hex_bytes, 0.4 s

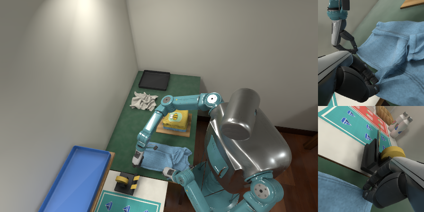R -191 1159 422, -1 100 -1, -57 -1 -82, 0, tips 16 42 122, 22 54 124, 4 53 123. L 8 1140 336, 1 100 0, 87 0 -50, 0, tips 16 -42 122, 21 -56 124, 4 -56 124. Base. Camera 1195, -4 78 62, 100 5 0

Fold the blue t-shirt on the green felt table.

7DE7C87917A4819802FFF8008008008008008008008008008648177358097F7902FFF800800800800800800800800800800800800
